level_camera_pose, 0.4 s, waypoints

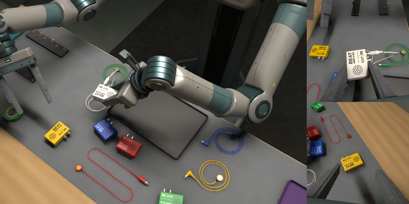R -378 751 461, 32 75 -57, -92 11 -37, 85. L -139 749 494, -59 77 26, 40 0 92, 49. Camera 863, 0 85 53, 100 1 0
R406688365532575443408511463085 L465687374441577526540500592049

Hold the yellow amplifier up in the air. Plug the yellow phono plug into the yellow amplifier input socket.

R409693357538583459424503435099 L488700374448577538559500581039
